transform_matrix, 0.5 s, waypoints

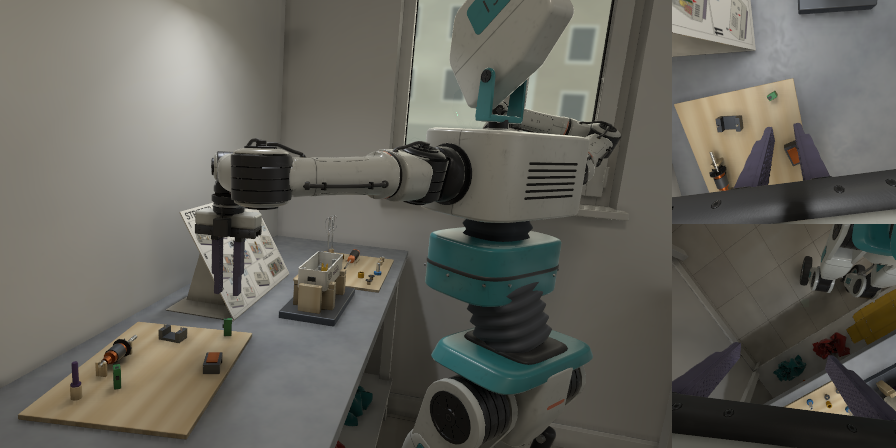R 319 -320 309, 0 0 -100, 0 100 0, 128. L 346 479 141, -1 0 -100, -70 -72 0, 30. Base. Camera -560 860 486, 79 -57 -20, -58 -82 6
right matrix: -1.000 0.001 -0.001 0.319 0.001 1.000 0.002 -0.320 0.001 0.002 -1.000 0.309; gripper: 0.128
left matrix: 0.716 -0.698 -0.005 0.346 -0.698 -0.716 -0.001 0.479 -0.003 0.004 -1.000 0.141; gripper: 0.030
base: 0.000 0.000 0.000

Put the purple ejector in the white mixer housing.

right matrix: -1.000 0.001 -0.001 0.319 0.001 1.000 0.001 -0.320 0.001 0.001 -1.000 0.309
left matrix: 1.000 -0.001 -0.005 0.315 -0.001 -1.000 0.004 0.610 -0.005 -0.004 -1.000 0.129
